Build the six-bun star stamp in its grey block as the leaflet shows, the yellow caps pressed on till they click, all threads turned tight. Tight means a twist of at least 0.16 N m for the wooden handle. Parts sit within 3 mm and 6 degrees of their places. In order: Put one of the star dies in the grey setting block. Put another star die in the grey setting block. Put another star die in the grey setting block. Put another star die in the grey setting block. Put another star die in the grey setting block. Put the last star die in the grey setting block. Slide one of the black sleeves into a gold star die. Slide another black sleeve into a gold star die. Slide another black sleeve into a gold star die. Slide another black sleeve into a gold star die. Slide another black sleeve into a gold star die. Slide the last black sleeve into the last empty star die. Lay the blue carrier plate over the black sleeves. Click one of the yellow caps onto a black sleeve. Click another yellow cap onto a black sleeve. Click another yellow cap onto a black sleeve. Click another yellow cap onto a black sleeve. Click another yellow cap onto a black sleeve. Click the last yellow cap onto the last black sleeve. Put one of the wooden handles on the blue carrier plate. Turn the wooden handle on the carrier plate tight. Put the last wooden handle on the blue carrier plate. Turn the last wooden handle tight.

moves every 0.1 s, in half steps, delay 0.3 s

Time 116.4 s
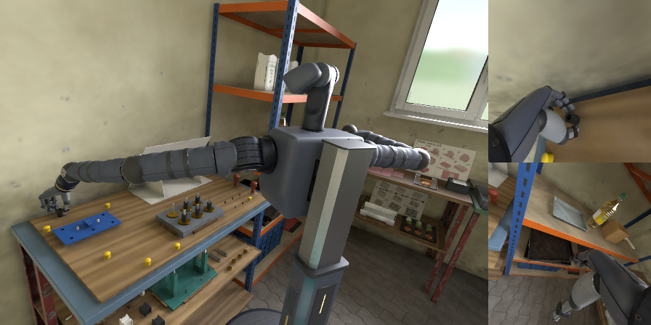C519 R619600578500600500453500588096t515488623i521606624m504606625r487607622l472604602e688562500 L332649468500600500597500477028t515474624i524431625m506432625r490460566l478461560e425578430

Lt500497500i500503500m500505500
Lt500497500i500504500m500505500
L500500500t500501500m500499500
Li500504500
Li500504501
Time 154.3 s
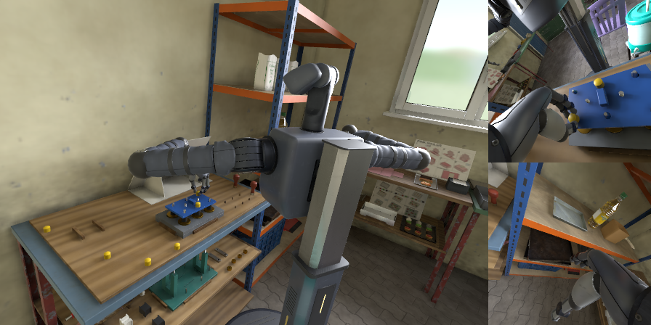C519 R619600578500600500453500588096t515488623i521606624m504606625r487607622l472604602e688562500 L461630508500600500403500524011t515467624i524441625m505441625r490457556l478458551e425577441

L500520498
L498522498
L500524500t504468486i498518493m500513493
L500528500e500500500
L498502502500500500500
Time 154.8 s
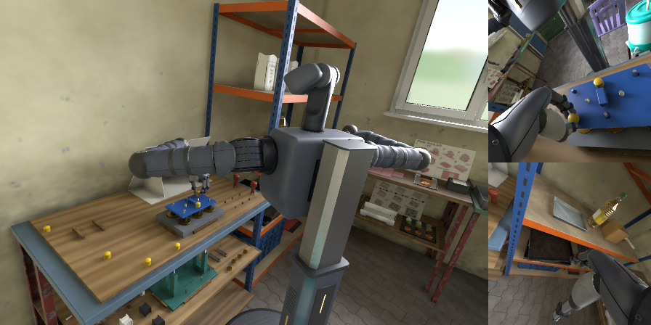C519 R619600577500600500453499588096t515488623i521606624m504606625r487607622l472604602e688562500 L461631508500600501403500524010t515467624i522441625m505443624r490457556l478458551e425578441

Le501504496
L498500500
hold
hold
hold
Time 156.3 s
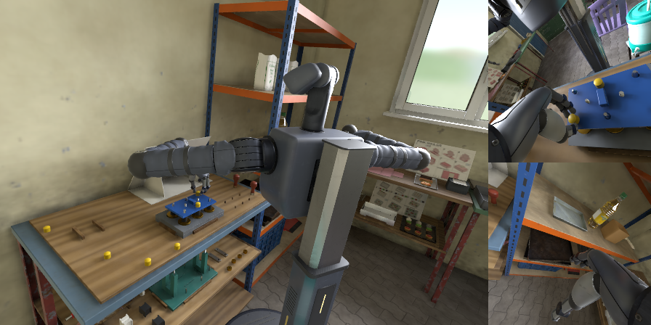C519 R619600578500600500453500588096t515488623i521606624m504606625r487607622l472604602e688562500 L461631508500600500403500523017t513472624i522438626m506440624r490457556l478458551e425578440

L500484500r500500504l500500503
L498466500500498500500t500501500i500498500m501498500l500500502
L484460496500490500500t500503500i500497500m501497500r500500502
L467468491500480500500m500497500r500500502
L451482489500470500500l501500501
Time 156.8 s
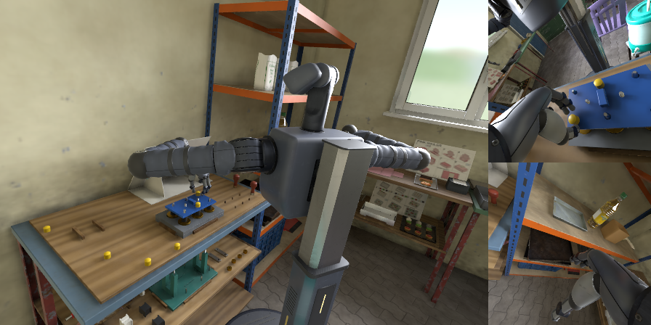C519 R619600578500600500453500588096t515488623i521606624m504606625r487607622l472604602e688562500 L461629508500600500403500523029t515475624i524432626m506432625r490460564l478460557e425577440

L441496487500466500500
L437506487500464500500
L439510487500462500500l500501501
L439512487500462500500
L439514487500464500500
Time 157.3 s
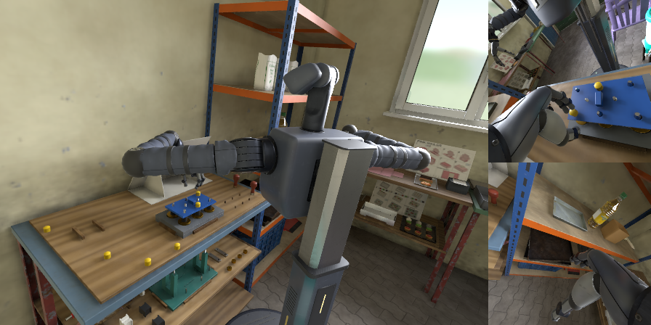C519 R619600578500600500453500588096t515488623i521606624m504606625r487607622l472604602e688562500 L451623505500600500400500503034t515478624i524429626m506428625r490460566l479460559e424573432

L439516487500464500500
L439516487500464500500
L437514487500462500500
L437512487500462500500
L437512489500464502500
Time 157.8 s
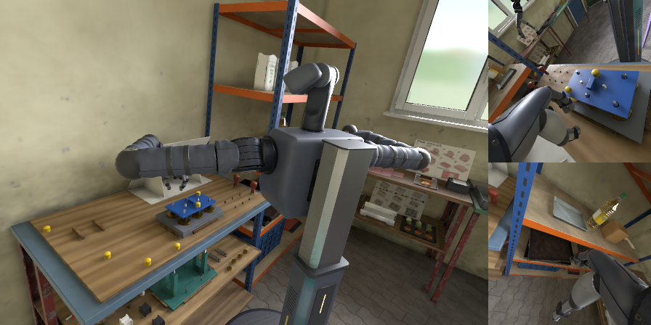C519 R619600578500600500453500588096t515488623i521606624m504606625r487607622l472604602e688562500 L435626502500600500405500468034t515478624i524429626m506428625r490460566l478461560e425570421

L439510489500464502500
L437508489502464500500
L437506489502464500500
L437504489500462500500
L437504489500462500500
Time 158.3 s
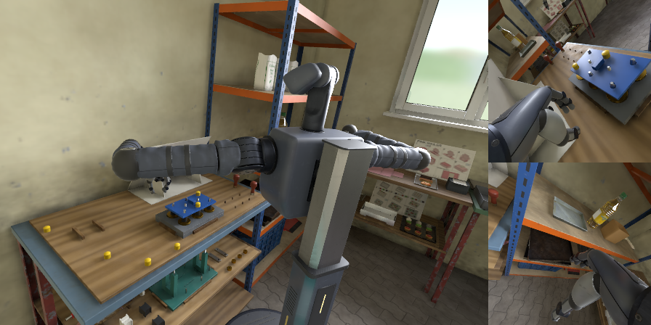C519 R619600578500600500453500588096t515488623i521606624m504606625r487607622l472604602e688562500 L418630499500600500422500437034t515478624i524429626m506428625r490460566l478461560e426568415

L437502487500464502500
L438500483500464502500
L438498481500462500500
L438496479500462500500
L439496477500464500500
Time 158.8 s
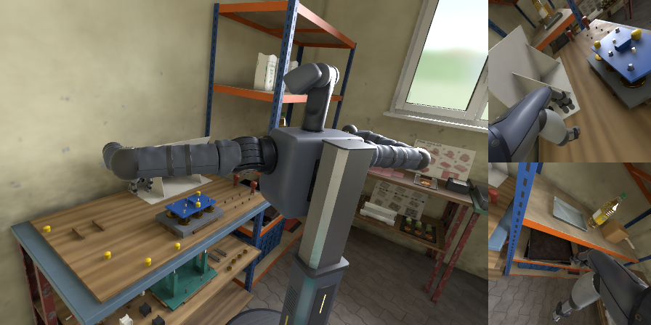C519 R619600578500600500453500588096t515488623i521606624m504606625r487607622l472604602e688562500 L400631495500600500449501414034t515478624i524429626m506428625r490460566l478461560e427566412

L439498473500464502500
L442498469500464502500
L442498467500462500500
L443498463500462500500
L443498459500464502500
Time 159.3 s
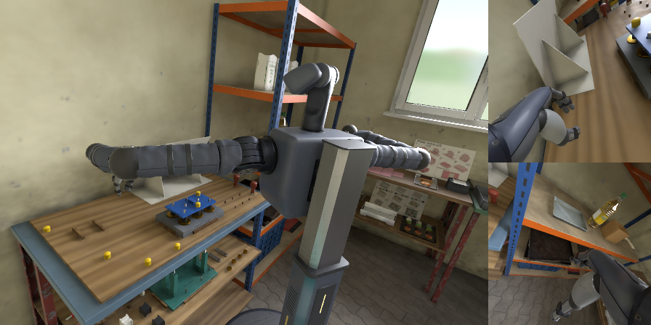C519 R619600578500600500453500588096t515488623i521606624m504606625r487607622l472604602e688562500 L383630489500600500481500402034t515478624i524429626m506428625r490460566l478461560e427565409

L446500456500464502500
L448502454500462500500
L447502450500462500500
L447504448500464500500
L449506446500464502500
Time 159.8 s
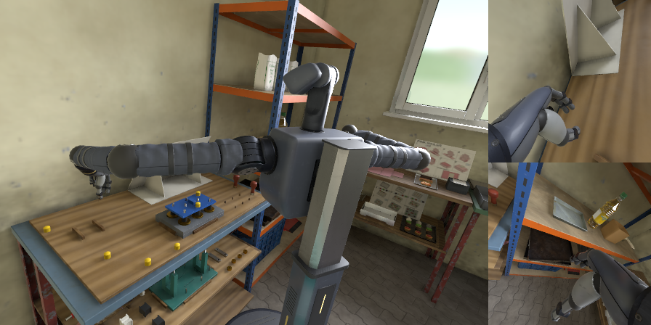C519 R619600578500600500453500588096t515488623i521606624m504606625r487607622l472604602e688562500 L369630480500600500513500401034t515478624i524429626m506428625r490460566l478461560e428562406

L449508446500464502500
L448508444500462500500
L450510442500462500500
L450514440498464500500
L452516440498464500500
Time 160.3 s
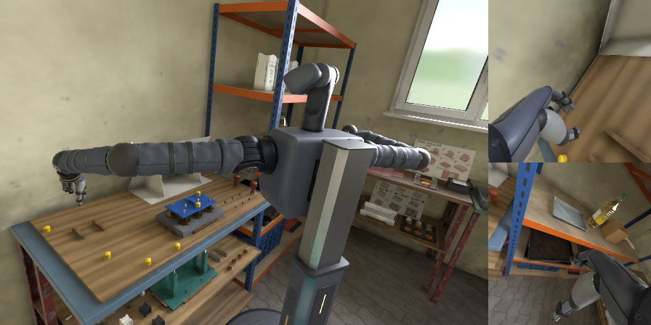C519 R619600578500600500453500588096t515488623i521606624m504606625r487607622l472604602e688562500 L354631464500600501549501413034t515478624i524429626m506428625r490460566l478461560e429561404

L457522447500468502500
L464526456500474502500
L476526468500482502500
L486526482498490500500
L493518491498494500500
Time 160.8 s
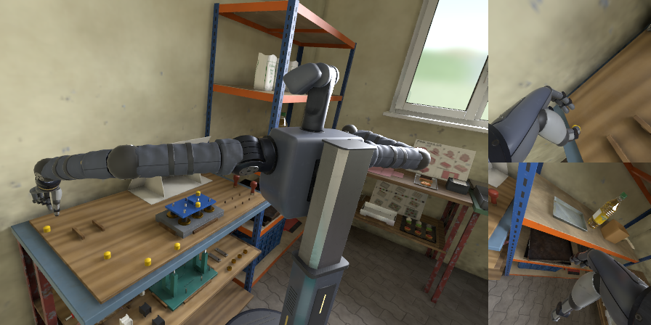C519 R619600578500600500453500588096t515488623i521606624m504606625r487607622l472604602e688562500 L341635448500600501576500435034t515478624i524429626m506428625r490460566l478461560e428563406

hold
hold
hold
hold
L502520498
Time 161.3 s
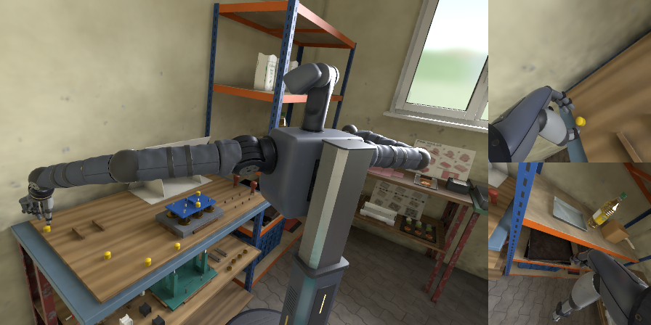C519 R619600578500600500453500588096t515488623i521606624m504606625r487607622l472604602e688562500 L337641443500600500582500443034t515478624i524429626m506428625r490460566l478461560e428567409

L502538498t500497500i500503500m500503500
L502540500t500495499i500504499m500502499r500500499l501500499
L500532500t500497500i500504500m500503500r501500500l501500500
L500518500t500496500i500506500m500505500
hold
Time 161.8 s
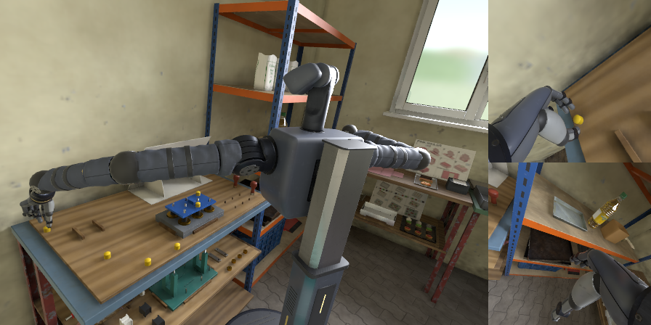C519 R619600578500600500453500588096t515488623i521606624m504606625r487607622l472604602e688562500 L337645443500600500582500442034t515478624i524429626m506429625r490460566l478461560e428569410

Lt500497500i500506500m500505500r499500500
Lt500497500i500506500m500505500r499500500
Lt500497500i500506500m500505500
Lt500496500i500506499m500505500
Lt500501500i500507499m500505500
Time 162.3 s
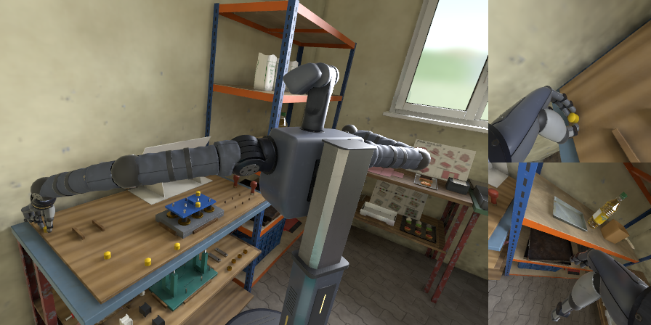C519 R619600578500600500453500588096t515488623i521606624m504606625r487607622l472604602e688562500 L337649443500600500582500442022t515472624i524436626m506435625r491460566l479461560e427572411

Lt500497499i500503499m500501499
Lt501489497i499504498m500503498r500500498l500499498
Lt502480495i498505498m500505497r500500497l500500497
L500498500t502481494i498508497m500507497
L500480500t502482494i498509497m500509496r500500497l501500497
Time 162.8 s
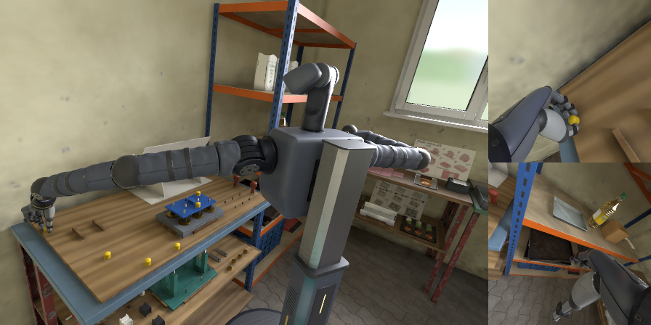C519 R619600578500600500453500588096t515488623i521606624m504606625r487607622l472604602e688562500 L337649443500600500582500442014t515472624i524444626m506441626r490460566l479461560e427572411

L502462500i498511497r500500497
L516456504m499510496l501499498
L529462508502502500500i498510496r500500497l500500498
L540476504
L543490496r500499497l500500498
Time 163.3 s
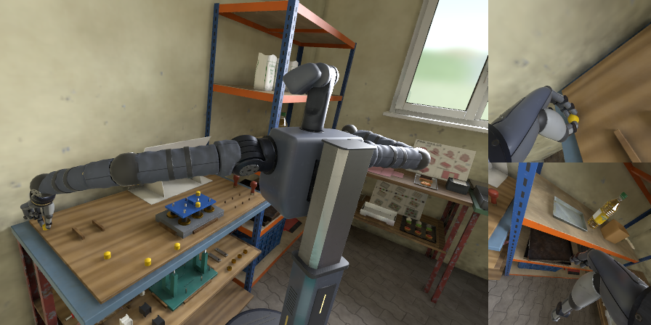C519 R619600578500600500453500588096t515488623i521606624m504606625r487607622l472604602e688562500 L337645443500600500582500442011t515468624i524443626m507440625r490460562l479461556e428569409

L540500492500498498500
L531504492
L519504497500498500500r500499498l500499499
hold
hold
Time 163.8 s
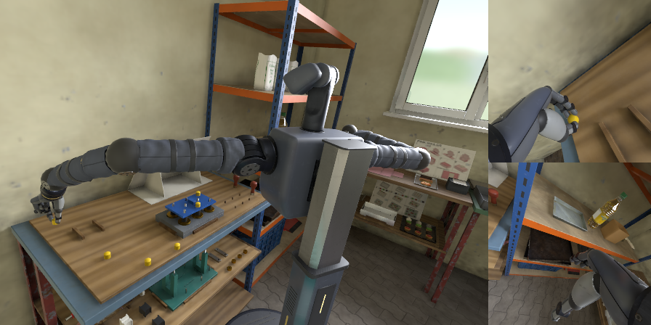C519 R619600578500600500453500588096t515488623i521606624m504606625r487607622l472604602e688562500 L347639443500600501582501442011t515468624i525444625m506441625r490459558l479460553e431556400

Lr500499499l500499499
L500498500
R500494500e500494500 L500492500e500496498
R500482500e500482500 L500480500e500484498
R500468500e500468500 L500468500e500470500
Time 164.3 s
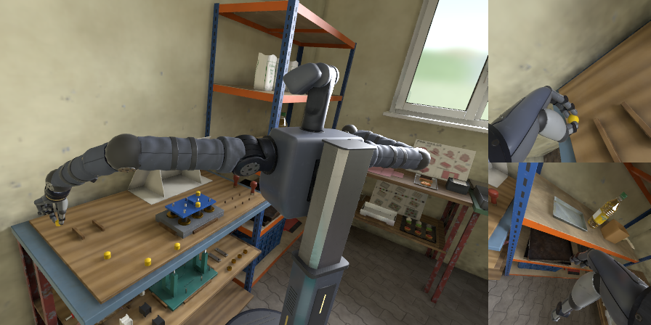C519 R619600578500600500453500588096t515488623i521606624m504606625r487607622l472604602e688562500 L349640443500600501582501443011t515468624i525444625m506441625r490458556l478459551e432554398

R500458500e500460500 L500458498e500458500
R500448500e500456500 L500448498e500452498
R500446500e500454500 L500446500e500450498
R500450500e500454500 L502450500e500452500
R500456500e500456500 L502456500e500456500
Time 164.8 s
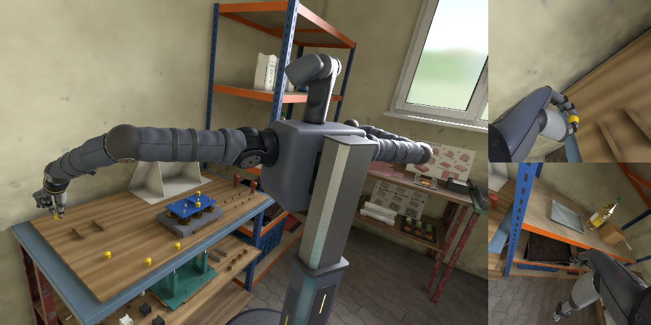C519 R619592578500600500453500588096t515488623i521606624m504606625r487607622l472604602e688556501 L349632443500600501582501443011t515468624i525444625m506441625r490458556l478458551e432548398

R500462500e500460500 L500462500e500462500
R500466500e500464500 L500466500e498468500
R500464500e500462500 L500464502e500464502
R500464500e500464500 L500464502e497462504
R500462500e500464500 L500462498e500462500
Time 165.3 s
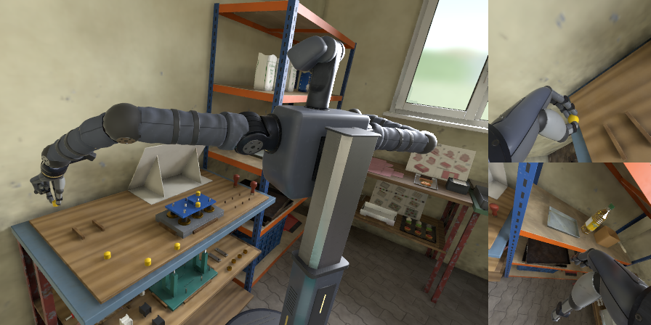C519 R619579578500600500453500588096t515488623i521606624m504606625r487607622l472604602e688544501 L349619443500600500582501443011t515468624i525444625m506441625r490458556l478458551e432535398

R500462500e500462500 L500460500e500464498
R502464500e500462500 L500462500e500464500
R500466500e500466500 L500468500e500466502
R500468500e500468500 L500470500e500470500
R500472500e500470500 L500470500e500470498
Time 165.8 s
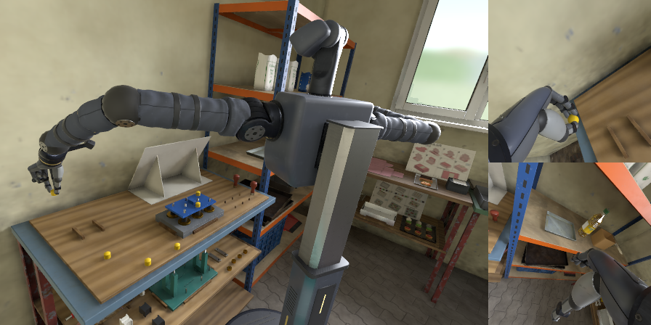C519 R619569578500600500453500588096t515488623i521606624m504606625r487607622l472604602e688534501 L349609443500600501582501443011t515468624i525444625m506441625r490458556l478458551e432525398

R500480500e500468498 L502478500e498472502
hold
L500500500
hold
hold
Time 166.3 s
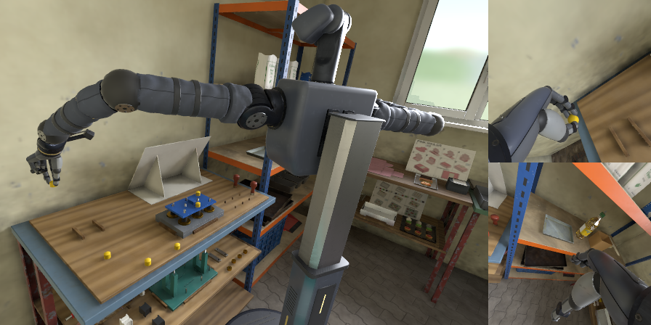C519 R619562578500600500453500588096t515488623i521606624m504606625r487607622l472604602e688525501 L350602443500600501582501443011t515468624i525444625m506441625r490458556l478458551e432516398

hold
B500500502
B500500512
B500500530
R498498500 L499500496 B500500547
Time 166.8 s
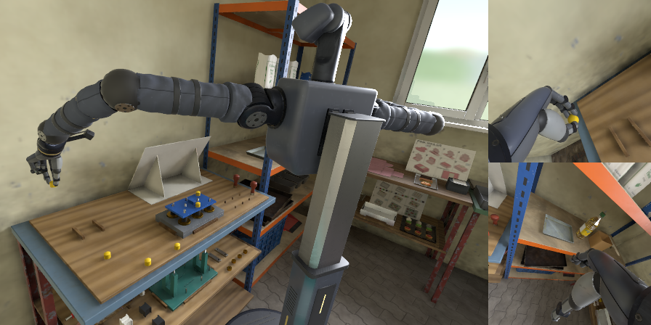C519 R619562578500600500453500588096t515488623i521606624m504606625r487607622l472604602e688524501 L349602443500600501582501443011t515468624i525444625m506441625r490458556l478458551e432516398

B500500556
R496498497 L499502496 B500500555
L500500498 B500500545
B500500528
L501496504
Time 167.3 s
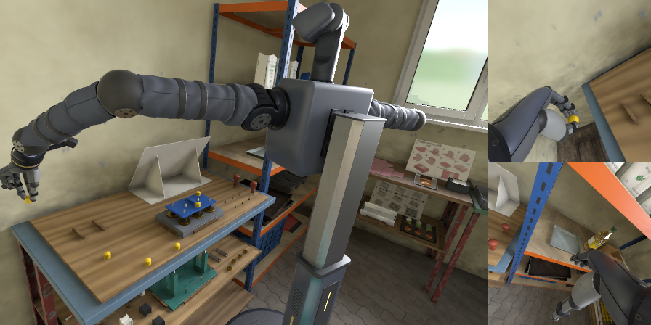C519 R599562584500600500441500580096t515488623i521606624m504606625r487607622l472604602e680524516 L352602411500600500590500456011t515468624i525444625m506441625r490458556l478458551e438516382

R506500503 L501498508
hold
hold
L500500498
hold
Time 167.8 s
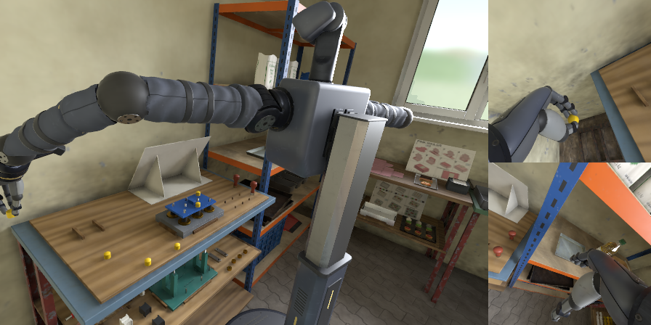C519 R589562586500600500435500576096t515488623i521606624m504606625r487607622l472604602e673524526 L354602397499600501592501462011t515468624i525444625m506441625r490458556l478458551e444516371

hold
hold
L508486511500504500500
L519476525500510500500
L538478546500520500500
